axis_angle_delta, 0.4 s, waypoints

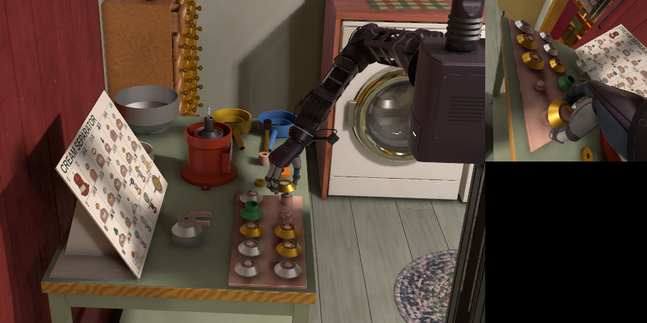R 377 -190 49, 1 1 -100, 77 64 1, 52, tips 13 6 105, 20 71 105, 5 72 106, -9 34 52, -17 33 47. Base. Camera 418 1341 892, 4 -89 -45, -100 -5 2

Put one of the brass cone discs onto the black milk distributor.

position: 5.3 -4.3 6.3; rotation: -0.43 0.40 0.81 0.3; gripper: 3.8; thumb: 0.0 1.0 0.0; index: -0.1 -0.5 0.0; middle: 0.0 -0.4 0.0; ring: 0.0 0.0 -0.2; little: 0.0 0.0 -0.3
base: 0.0 0.1 0.0
